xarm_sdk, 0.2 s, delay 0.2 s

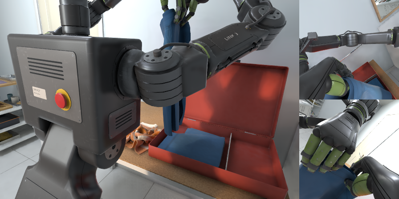R 465 -108 566, -1 25 -97, 4 97 25, 0, tips 17 46 121, 22 62 126, 4 58 124, -12 54 122, -27 56 109. L 359 -111 570, 0 -15 -99, 0 99 -15, 0, tips 14 -47 121, 21 -59 126, 4 -57 125, -13 -52 122, -27 -53 109. Base. Camera -284 -370 501, 84 44 -33, 48 -88 4
right.set_servo_cartesian([465.1, -107.8, 566.5, 165.4, -0.9, 177.7])
right.set_gripper_position(0)
right.move_thumb(17.3, 46.1, 121.1)
right.move_index(22.2, 61.7, 125.8)
right.move_middle(3.5, 58.0, 124.5)
right.move_ring(-12.4, 54.3, 121.6)
right.move_little(-27.5, 55.7, 109.2)
left.set_servo_cartesian([358.9, -110.9, 570.2, -171.6, 0.0, 179.9])
left.set_gripper_position(0)
left.move_thumb(14.0, -47.0, 121.3)
left.move_index(20.8, -58.9, 125.9)
left.move_middle(4.0, -57.0, 125.0)
left.move_ring(-12.8, -52.4, 122.3)
left.move_little(-27.2, -53.5, 109.3)
base.move(0.0, 0.0, 0.0)

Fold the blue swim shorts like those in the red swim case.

right.set_servo_cartesian([465.1, -109.9, 566.7, 165.4, -0.9, 177.7])
right.move_thumb(18.1, 64.8, 111.8)
right.move_index(20.3, 43.7, 118.7)
right.move_middle(4.1, 51.8, 121.6)
right.move_ring(-12.3, 54.7, 121.2)
left.set_servo_cartesian([358.6, -113.2, 570.3, -171.7, 0.0, 179.9])
left.move_thumb(18.0, -67.1, 111.2)
left.move_index(19.7, -41.0, 118.7)
left.move_middle(4.6, -49.4, 121.5)
left.move_ring(-12.6, -51.6, 122.0)
left.move_little(-27.1, -53.3, 109.2)
base.move(0.1, 22.5, 0.0)
